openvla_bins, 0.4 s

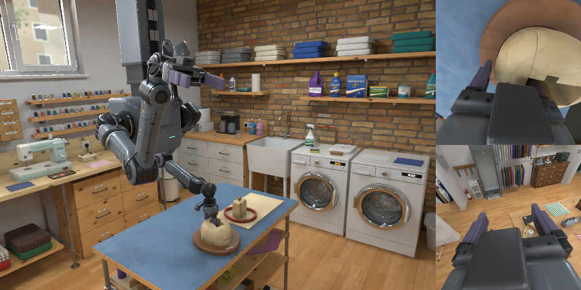R -33 -150 708, 61 36 -70, -77 7 -63, 94. L -42 453 1680, 2 97 25, 49 21 -85, 68. Base. Camera 903, -3 -97 -23

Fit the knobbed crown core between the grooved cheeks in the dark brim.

128 128 128 128 128 128 255 139 59 129 127 112 123 185 128 128 128
